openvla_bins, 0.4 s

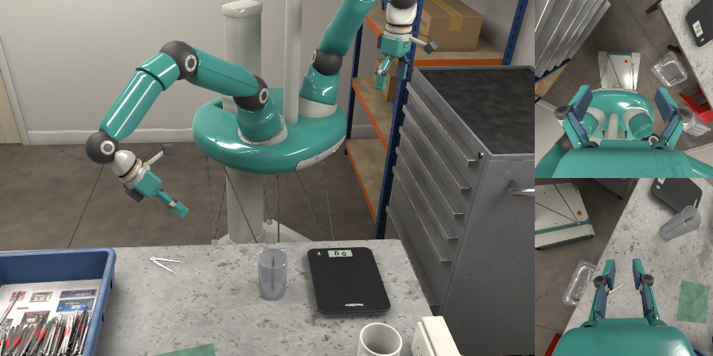R -216 74 1201, 63 60 50, 47 21 -86, 29. L 331 -254 1333, -1 84 54, -67 40 -63, 96. Camera 870, 1 -84 -54

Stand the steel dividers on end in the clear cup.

100 150 140 144 183 139 76 128 128 128 128 128 128 255
